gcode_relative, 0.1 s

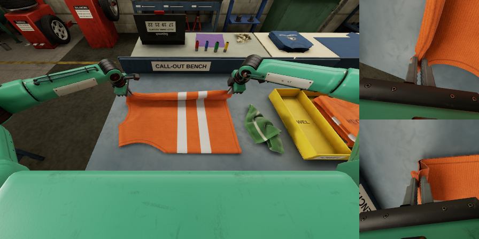R 652 -292 909, 33 0 -94, -94 0 -33, 8. L 651 299 890, 32 1 -95, -95 0 -32, 7. Base. Head 0 56. Camera 126 0 1396, 56 0 -83, 0 -100 0

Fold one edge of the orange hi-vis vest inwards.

T1 G91 G1 X-0.8 Y0.0 Z0.6 A0.0 B-0.3 C0.0 S6.0
T2 G91 G1 X-0.3 Y0.0 Z0.5 A0.0 B-0.4 C0.0 S0.0
